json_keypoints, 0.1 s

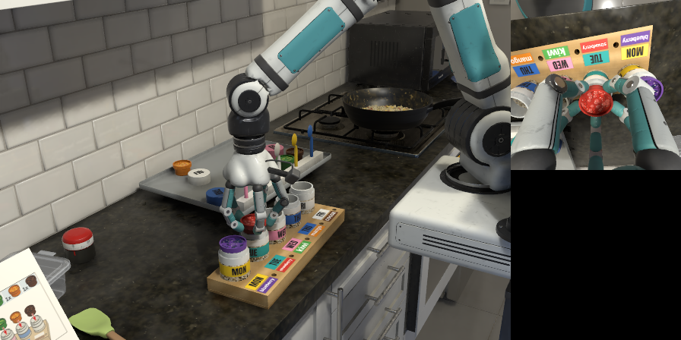R 406 300 107, 0 0 -100, 86 51 0, 45, tips 0 -31 146, 29 -9 146, 18 25 146, -18 25 146, -29 -9 147. Base. Camera -153 1090 616, 53 -76 -38, -83 -56 -4
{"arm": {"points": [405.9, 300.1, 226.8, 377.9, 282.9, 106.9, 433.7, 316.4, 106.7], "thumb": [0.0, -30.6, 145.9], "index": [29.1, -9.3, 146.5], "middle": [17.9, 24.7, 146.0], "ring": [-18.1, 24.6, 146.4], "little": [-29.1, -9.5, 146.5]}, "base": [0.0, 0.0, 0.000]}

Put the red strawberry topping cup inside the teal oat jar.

{"arm": {"points": [405.7, 300.1, 220.8, 384.0, 286.7, 100.9, 427.3, 312.6, 100.8], "thumb": [0.0, -20.3, 141.6], "index": [13.1, -6.3, 139.5], "middle": [10.9, 12.7, 140.0], "ring": [-11.1, 10.6, 139.4], "little": [-13.1, -2.5, 139.5]}}
